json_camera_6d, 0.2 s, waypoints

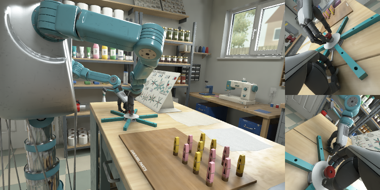R -64 89 941, -5 98 18, -17 -19 97, 39, tips 15 20 124, 24 73 125, 6 74 126. L -120 117 1071, -5 98 18, -79 -15 60, 0, tips 19 -36 106, 22 -53 108, 7 -44 63. Base. Camera 316, 5 -98 -19
{"right": {"position": [-0.064, 0.089, 0.941], "rotation": [-0.984, -0.016, -0.177, -0.171, -0.188, 0.967], "gripper": 0.039, "thumb": [0.015, 0.020, 0.124], "index": [0.024, 0.073, 0.125], "middle": [0.006, 0.074, 0.126]}, "left": {"position": [-0.120, 0.117, 1.071], "rotation": [-0.615, 0.113, -0.781, -0.787, -0.155, 0.597], "gripper": 0.000, "thumb": [0.019, -0.036, 0.106], "index": [0.022, -0.053, 0.108], "middle": [0.007, -0.044, 0.063]}, "base": [0.000, 0.000, 0.000]}

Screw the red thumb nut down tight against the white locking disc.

{"right": {"position": [-0.061, 0.088, 0.941], "rotation": [-0.844, 0.061, -0.532, -0.534, -0.178, 0.827], "gripper": 0.040, "thumb": [0.015, 0.020, 0.124], "index": [0.024, 0.074, 0.125], "middle": [0.007, 0.074, 0.126]}, "left": {"position": [-0.120, 0.117, 1.071], "rotation": [-0.616, 0.117, -0.779, -0.786, -0.149, 0.600], "gripper": 0.000, "thumb": [0.019, -0.040, 0.105], "index": [0.021, -0.046, 0.103], "middle": [0.007, -0.043, 0.064]}, "base": [0.000, 0.000, 0.000]}
